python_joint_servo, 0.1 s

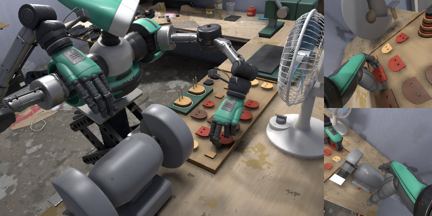R joints 144 78 -77 109 -84 105 -149, 421 -347 290, -1 0 -100, 100 0 -1, 96, tips 15 -12 123, 21 106 124, 4 106 125, -13 107 122, -28 104 102. L joints 110 18 -92 65 123 -65 -49, 595 -43 29, -1 -2 -100, 0 100 -2, 50, tips 16 -13 124, 23 -77 125, 6 -78 125, -10 -40 63, -21 -39 57. Torso joints 156. Base. Camera 919 -663 637, -56 61 -57, 78 62 -11
right.servo_j([2.515, 1.367, -1.346, 1.899, -1.465, 1.835, -2.596])
right.gripper.move(0.096)
right.move_thumb(0.015, -0.012, 0.123)
right.move_index(0.021, 0.106, 0.124)
right.move_middle(0.004, 0.106, 0.125)
right.move_ring(-0.013, 0.107, 0.122)
right.move_little(-0.028, 0.104, 0.102)
left.servo_j([1.914, 0.317, -1.614, 1.132, 2.155, -1.134, -0.862])
left.gripper.move(0.050)
left.move_thumb(0.016, -0.013, 0.124)
left.move_index(0.023, -0.077, 0.125)
left.move_middle(0.006, -0.078, 0.125)
left.move_ring(-0.010, -0.040, 0.063)
left.move_little(-0.021, -0.039, 0.057)
torso.move(0.156)
base.move(0.000, 0.000, 0.000)

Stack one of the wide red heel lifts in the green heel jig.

left.servo_j([1.944, 0.331, -1.594, 1.149, 2.157, -1.163, -0.837])
left.gripper.move(0.035)
left.move_thumb(0.016, -0.028, 0.122)
left.move_index(0.023, -0.070, 0.124)
left.move_middle(0.006, -0.070, 0.124)
left.move_ring(-0.010, -0.040, 0.061)
left.move_little(-0.020, -0.039, 0.055)
